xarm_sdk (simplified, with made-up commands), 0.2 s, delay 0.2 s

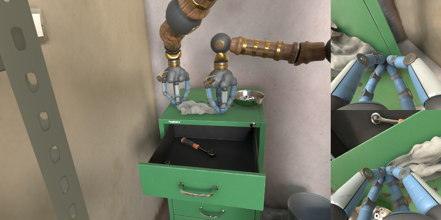R 643 26 873, 1 0 -100, 93 -37 1, 0, tips 0 -9 180, 11 -1 180, 0 8 182, -11 0 180. L 862 136 869, 0 0 -100, 37 93 0, 13, tips 0 17 179, 17 0 179, 0 -16 179, -17 0 179. Camera -195 620 1297, 86 -34 -38, -40 -91 -10
right.set_servo_cartesian([643.0, 25.9, 872.7, 179.4, -0.1, 68.5])
right.set_gripper_position(0)
right.move_thumb(0.0, -8.9, 180.1)
right.move_index(11.2, -0.7, 180.5)
right.move_middle(0.5, 7.8, 181.6)
right.move_ring(-10.7, -0.1, 180.5)
left.set_servo_cartesian([861.8, 136.5, 869.4, 180.0, 0.1, 158.6])
left.set_gripper_position(58)
left.move_thumb(0.0, 16.5, 178.9)
left.move_index(17.0, 0.1, 178.9)
left.move_middle(-0.3, -16.5, 178.8)
left.move_ring(-16.7, -0.1, 179.0)

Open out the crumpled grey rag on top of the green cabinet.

right.set_servo_cartesian([633.3, 22.1, 869.7, 179.7, 0.0, 68.5])
right.move_thumb(0.0, 10.6, 167.5)
right.move_index(-16.6, 0.4, 161.4)
right.move_middle(0.3, -21.4, 162.9)
right.move_ring(17.7, 0.5, 161.7)
left.set_servo_cartesian([863.8, 138.6, 864.7, 179.9, -0.1, 158.6])
left.set_gripper_position(59)
left.move_thumb(0.0, 16.9, 179.3)
left.move_index(18.4, 1.2, 179.8)
left.move_middle(0.0, -17.1, 179.1)
left.move_ring(-21.8, 0.1, 181.7)
